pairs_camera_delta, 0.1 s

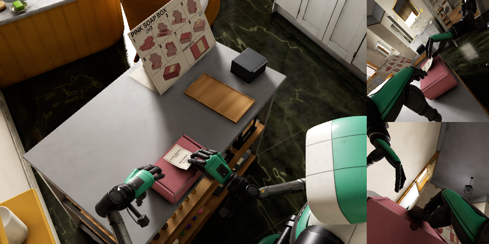R 32 136 1217, -70 -18 69, -36 -75 -55, 0, tips 15 40 124, 21 51 125, 4 52 125, -12 51 121, -28 49 109. L -109 220 1159, 10 36 93, -59 77 -24, 96, tips 15 13 123, 21 -106 124, 4 -106 126, -12 -106 121, -28 -104 102. Base. Camera 1904, -1 -59 -81

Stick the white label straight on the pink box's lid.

R: position x=+1 y=+4 z=+3 rotation rx=-0.7 ry=+0.7 rz=-0.5 thumb thumb_x=+1 thumb_y=+7 thumb_z=-3 index index_x=-1 index_y=-6 index_z=-2 middle middle_x=+0 middle_y=-3 middle_z=-1 little little_x=+0 little_y=+0 little_z=+0 | L: thumb thumb_x=+0 thumb_y=+0 thumb_z=+0 middle middle_x=+0 middle_y=-1 middle_z=-1 ring ring_x=+0 ring_y=+0 ring_z=+0 little little_x=+0 little_y=+1 little_z=+0 | base forward=+0 left=+0 turn_left=+0.0
